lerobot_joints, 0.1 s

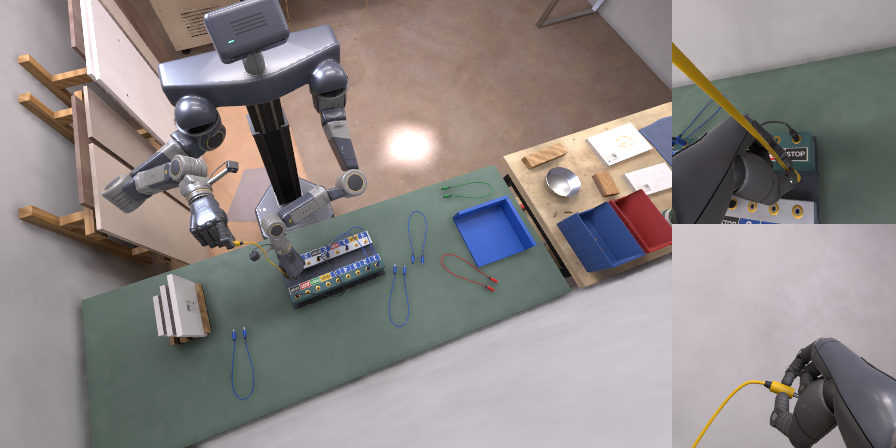R joints 61 89 -51 120 38 -60 56, 564 -179 1430, 81 16 -57, 57 5 82, 2, tips 18 34 106, 19 56 108, 6 45 63, -10 43 56, -22 42 51. L joints -7 68 -79 69 28 -84 108, 573 -109 1004, 8 -27 -96, -89 -45 6, 0, tips 15 -36 124, 16 -53 125, 6 -43 71, -10 -40 64, -21 -39 58. Torso joints 694. Base. Camera 829 -26 2131, -32 13 -94, 34 94 1
{"right_j1.pos": 61.2, "right_j2.pos": 88.7, "right_j3.pos": -51.3, "right_j4.pos": 120.0, "right_j5.pos": 37.9, "right_j6.pos": -59.6, "right_j7.pos": 55.8, "right_grip.pos": 2, "right_thumb_x.pos": 18.0, "right_thumb_y.pos": 34.2, "right_thumb_z.pos": 106.1, "right_index_x.pos": 18.5, "right_index_y.pos": 56.4, "right_index_z.pos": 107.8, "right_middle_x.pos": 6.3, "right_middle_y.pos": 45.5, "right_middle_z.pos": 62.6, "right_ring_x.pos": -10.1, "right_ring_y.pos": 42.7, "right_ring_z.pos": 55.6, "right_little_x.pos": -21.9, "right_little_y.pos": 41.7, "right_little_z.pos": 51.0, "left_j1.pos": -7.5, "left_j2.pos": 67.7, "left_j3.pos": -79.4, "left_j4.pos": 68.7, "left_j5.pos": 27.9, "left_j6.pos": -84.3, "left_j7.pos": 107.9, "left_grip.pos": 0, "left_thumb_x.pos": 15.2, "left_thumb_y.pos": -36.0, "left_thumb_z.pos": 123.9, "left_index_x.pos": 16.4, "left_index_y.pos": -53.5, "left_index_z.pos": 124.9, "left_middle_x.pos": 6.4, "left_middle_y.pos": -43.5, "left_middle_z.pos": 71.4, "left_ring_x.pos": -9.7, "left_ring_y.pos": -40.4, "left_ring_z.pos": 63.7, "left_little_x.pos": -20.9, "left_little_y.pos": -39.3, "left_little_z.pos": 57.9, "t1.pos": 693.6, "forward.pos": 0.0, "left.pos": 0.0, "turn_left.pos": 0.0}

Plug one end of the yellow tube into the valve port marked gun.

{"right_j1.pos": 61.2, "right_j2.pos": 88.8, "right_j3.pos": -51.3, "right_j4.pos": 120.0, "right_j5.pos": 37.9, "right_j6.pos": -59.6, "right_j7.pos": 55.8, "right_grip.pos": 0, "right_thumb_x.pos": 19.4, "right_thumb_y.pos": 41.4, "right_thumb_z.pos": 102.8, "right_index_x.pos": 20.5, "right_index_y.pos": 49.3, "right_index_z.pos": 103.8, "right_middle_x.pos": 6.3, "right_middle_y.pos": 44.7, "right_middle_z.pos": 63.3, "right_ring_x.pos": -10.2, "right_ring_y.pos": 43.0, "right_ring_z.pos": 55.2, "right_little_x.pos": -21.5, "right_little_y.pos": 41.7, "right_little_z.pos": 51.0, "left_j1.pos": -7.5, "left_j2.pos": 67.7, "left_j3.pos": -79.4, "left_j4.pos": 68.7, "left_j5.pos": 27.9, "left_j6.pos": -84.3, "left_j7.pos": 107.9, "left_grip.pos": 0, "left_thumb_x.pos": 16.2, "left_thumb_y.pos": -47.5, "left_thumb_z.pos": 120.3, "left_index_x.pos": 18.1, "left_index_y.pos": -42.1, "left_index_z.pos": 120.7, "left_middle_x.pos": 6.4, "left_middle_y.pos": -43.5, "left_middle_z.pos": 68.5, "left_ring_x.pos": -9.7, "left_ring_y.pos": -40.4, "left_ring_z.pos": 60.7, "left_little_x.pos": -20.3, "left_little_y.pos": -39.3, "left_little_z.pos": 55.8, "t1.pos": 693.6, "forward.pos": 0.1, "left.pos": 0.0, "turn_left.pos": 0.0}
